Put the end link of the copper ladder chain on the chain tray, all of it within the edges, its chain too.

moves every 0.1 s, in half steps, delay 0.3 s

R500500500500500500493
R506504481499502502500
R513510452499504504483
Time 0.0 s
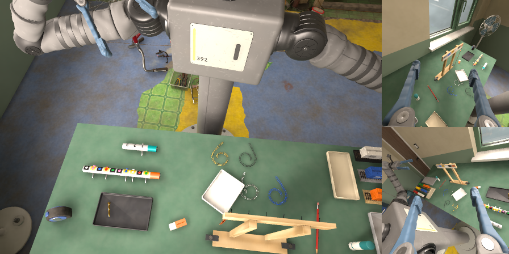C562 R467593365562546437422537450124e377629405 L623606297423544454449500586124e668649370

R525516418498506506500
R532522395498506508480e512478447
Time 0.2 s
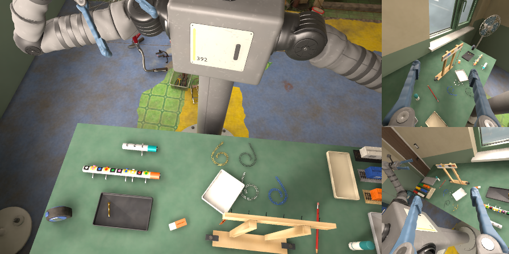C562 R467593365562546437422537450124e377629405 L623606297423544454449500586124e668649370

R538528382497508510500e519480424
R543534379497508510489
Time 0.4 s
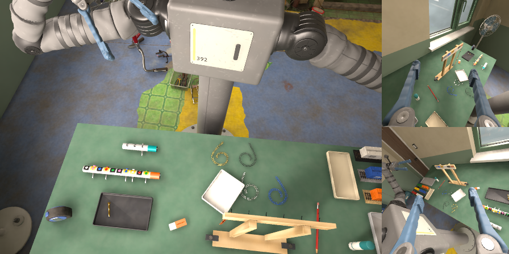C562 R469594360561547436420535451107e377628405 L623606297423544454449500586124e668649370

R547540381496510511500
R549544383496510511487
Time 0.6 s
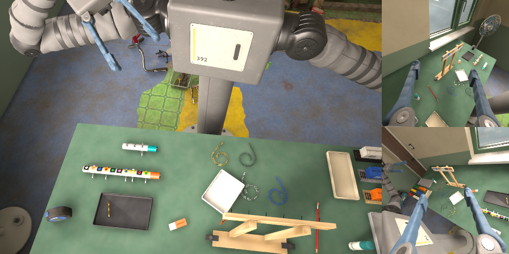C562 R472596351558549435419533452095e378626401 L623606297423545454449500586124e668648370

R552550386496512511500
R554554391496512511487
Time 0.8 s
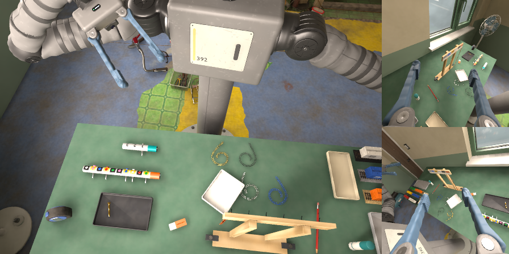C562 R476599340555550434417531454084e380625394 L623606297423545454449500586124e668648370

R559562397496512513500
R562566402496510513487
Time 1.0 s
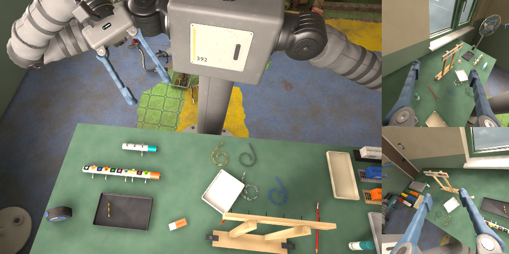C562 R480603330551552432414527456071e383623386 L623606297423545454449500586124e668648370

R566574409496510513500
R568578416494512513487
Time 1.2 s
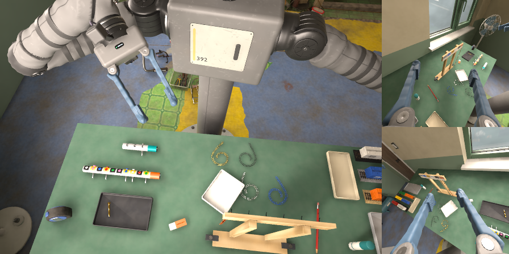C562 R485608320547553430412524459058e387623378 L623606297423545454449500586124e668648370

R571586426494512513500
R573590432496512513500
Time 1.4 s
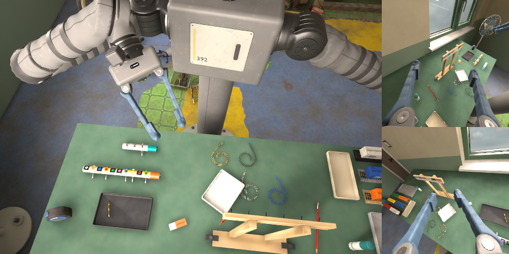C562 R490613312543555428410520461045e391622371 L623606297423545454449500586124e668648370

R574594443496512511500e571502432
R575598452496512511500e569480438
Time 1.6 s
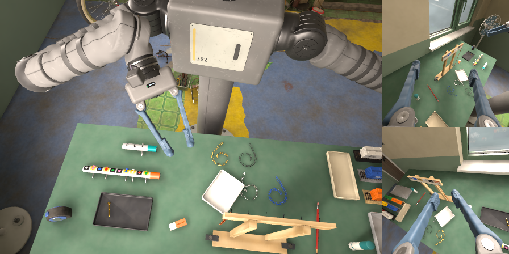C562 R496621305538556426408516464032e397623364 L623606297423545454449500586124e668648370

R579602461496510511500e569432446
R580606470498510514500e582376452
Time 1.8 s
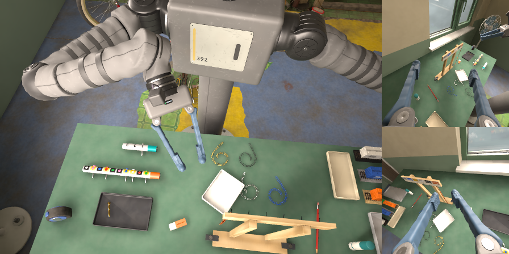C562 R503628299533556424406511467032e403624358 L623606297423545454449500586124e668648370

R569596479498508512500e591352461
R554582487499508510500e595364471
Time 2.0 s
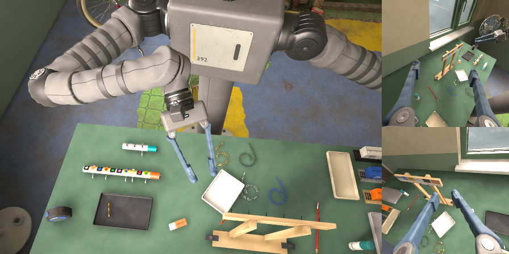C562 R509637295529557423405508471032e409623352 L623606297423545454449500586124e668648370

R531556493e574406483
R516530496
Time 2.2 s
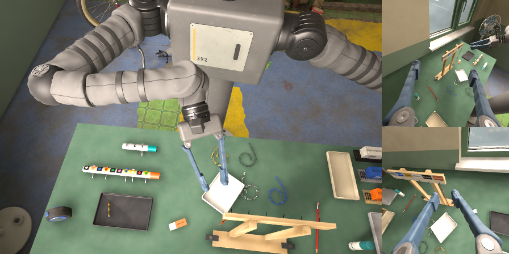C562 R517646292524557421404504473032e415614348 L623606297423545454449500586124e668648370

hold
R500502500500500500500
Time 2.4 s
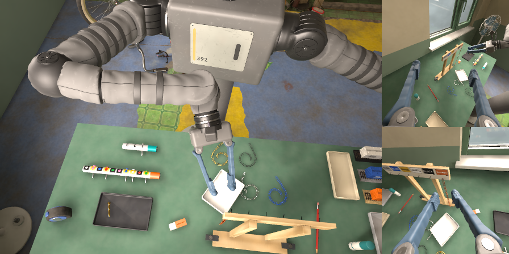C562 R521653291521557420403501476032e424602345 L623606297423545454449500586124e668648370

hold
hold
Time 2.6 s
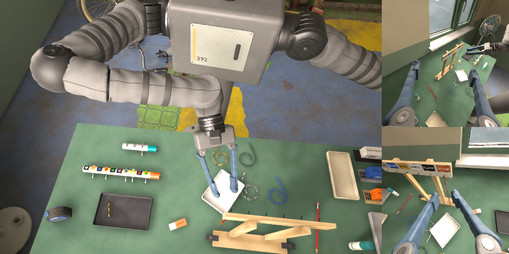C562 R522655291520557420403500476032e429596344 L623606297423544454449500586124e668648370

R501502496
R504512472
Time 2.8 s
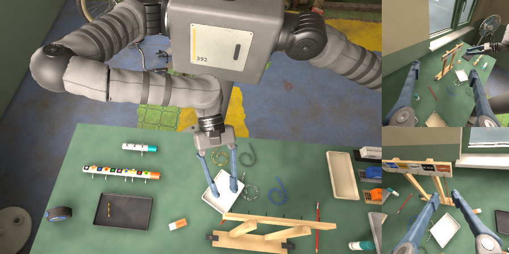C562 R522655291520557420403500476032e429596344 L623606297423544454449500586124e668648370

R509520444
R510522432
R511518436
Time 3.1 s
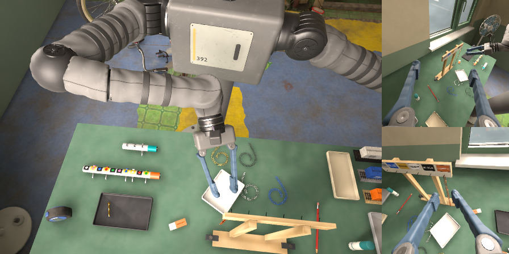C562 R522655291520557420403500476032e429596344 L623606297423544454449500586124e668649370

R508510452e511512491
R505504464
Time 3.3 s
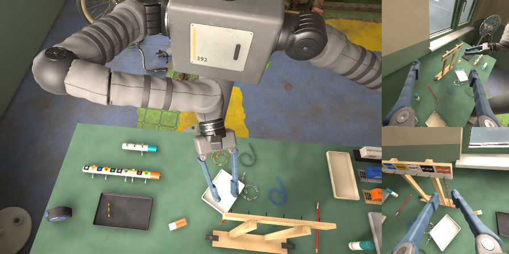C562 R523657287520557420403500476032e430598343 L623606297423544454449500586124e668649370

R502500480
hold
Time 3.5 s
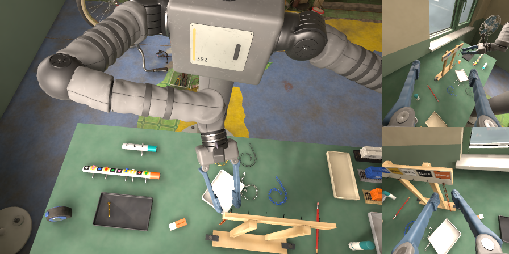C562 R524659281520557420403500476032e431601342 L623606297423544454449500586124e668649370

hold
R500500500500500500468
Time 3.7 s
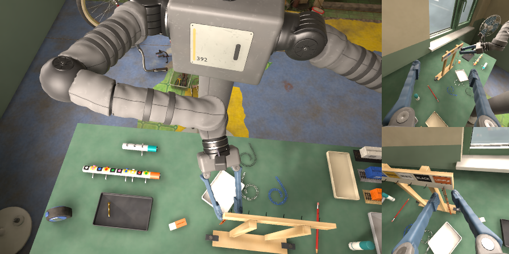C562 R524659277519557420403500476032e432601341 L623606297423544454449500586124e668649370

hold
hold
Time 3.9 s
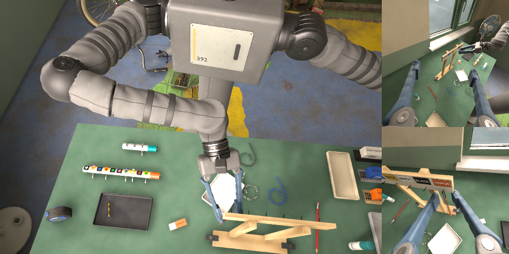C562 R525659276520557420403500476032e432601341 L623606297423544454449500586124e668649370

hold
hold
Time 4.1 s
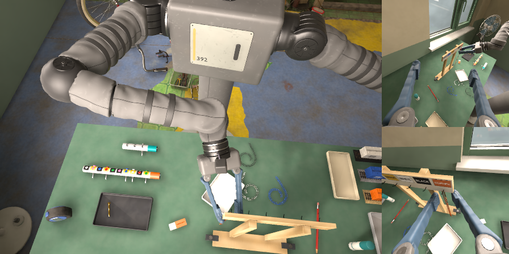C562 R525659276520557420403500476032e432601341 L623606297423544454449500586124e668649370

hold
hold
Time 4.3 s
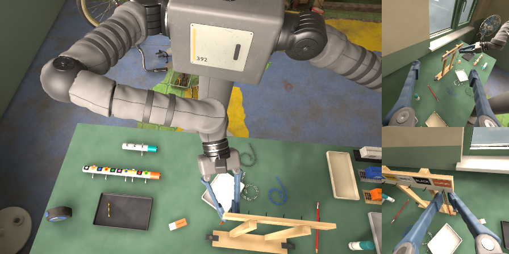C562 R525659276520557420403500476002e432601341 L623606297423544454449500586124e668649370

hold
hold
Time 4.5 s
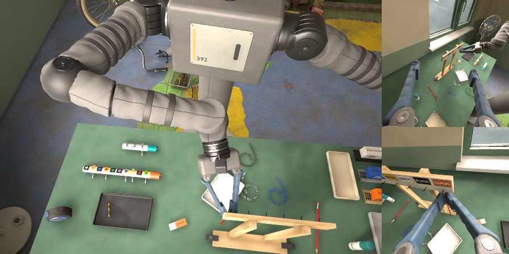C562 R525659276520557420403500476000e432601341 L623606297423544454449500586124e668649370

hold
hold
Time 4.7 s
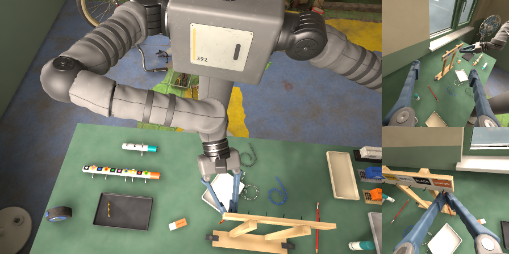C562 R525659276520557420403500476000e432601341 L623606297423544454449500586124e668649370

hold
hold
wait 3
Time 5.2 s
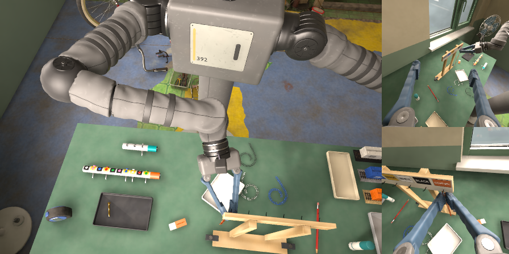C562 R525659276520557420403500476000e432601341 L623606297423544454449500586124e668649370

R503498511
R504494522
R505484531
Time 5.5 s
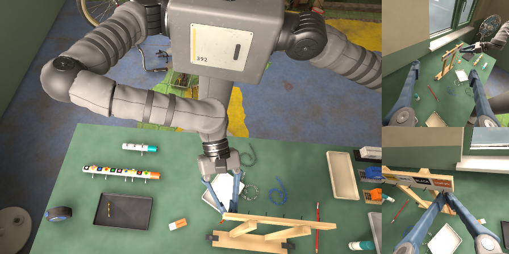C562 R525659276520557420403500476000e432601341 L623606297423544454449500586124e668649370

R503476530
R503470524
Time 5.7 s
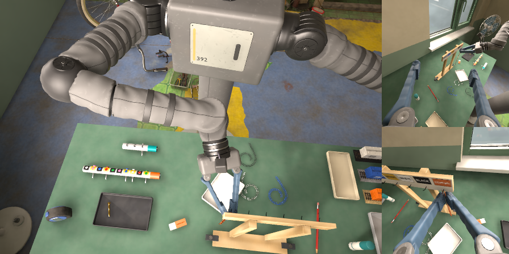C562 R525659277520557420403500476000e432601341 L623606297423544454449500586124e668649370

R502464521
R502460521
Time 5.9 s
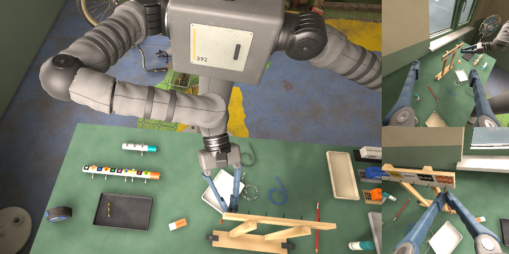C562 R525658280520557420403500476000e432600341 L623606297423544454449500586124e668649370

R503460526500498500500
R505468525502486501500
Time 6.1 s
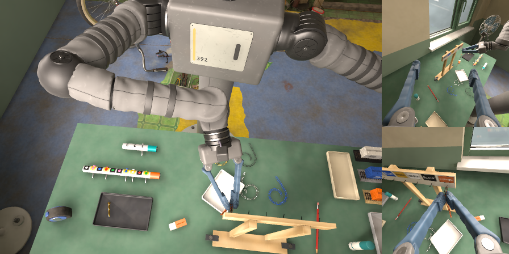C562 R525655282520557420403500476000e432598342 L623606297423544454449500586124e668649370

R504484522501472502500
R504496522501460502500
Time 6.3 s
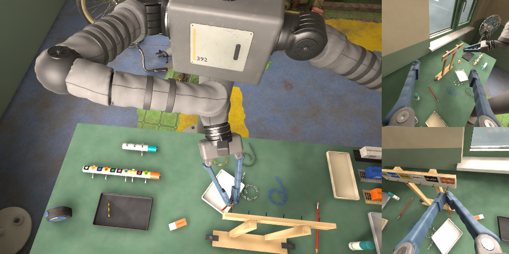C562 R526651284520557420403500476000e432596343 L623606297423544454449500586124e668649370

R504504526502456501500e430528529
R506512535502454501500
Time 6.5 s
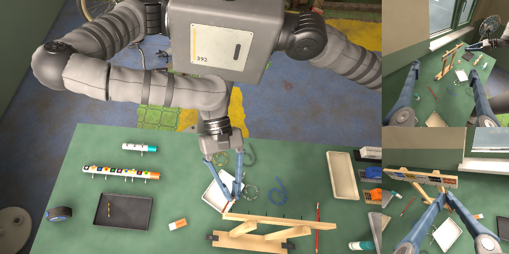C562 R526649286523558421404500472000e430594344 L623606297423544454449500586124e668649370

R506516542502454501500
R507524546502456501500
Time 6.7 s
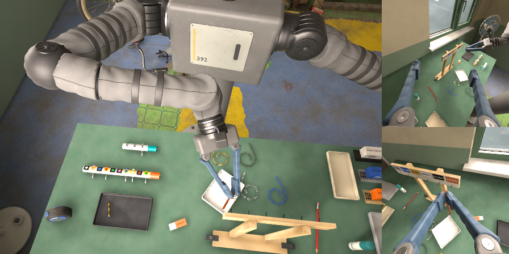C562 R526649288532558425408499460000e425596346 L623606297423544454449500586124e668649370

R507528546504456501500
R506534542504456501500
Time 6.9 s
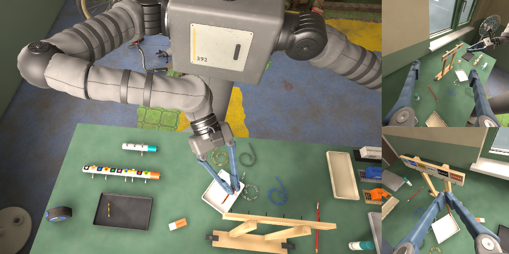C562 R527650291541559430414499448000e419598348 L623606297423544454449500586124e668649370

R503540537504454501500e463520526
R503548530502454501500e471514520
